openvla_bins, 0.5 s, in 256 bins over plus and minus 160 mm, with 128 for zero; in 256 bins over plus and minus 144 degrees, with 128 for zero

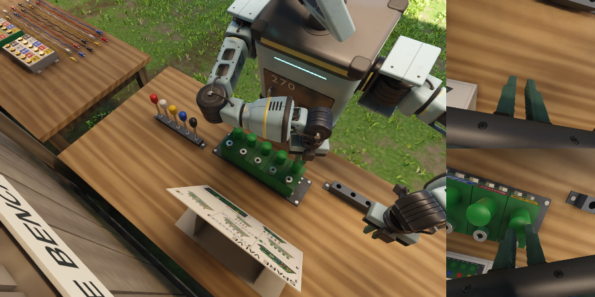R 265 40 829, 4 51 86, 99 8 -9, 14. L 428 241 697, 2 52 85, 80 50 -32, 14. Base. Camera 904, -3 -52 -85

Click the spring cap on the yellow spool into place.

129 138 143 128 128 128 33 128 128 128 128 128 128 33 128 128 128
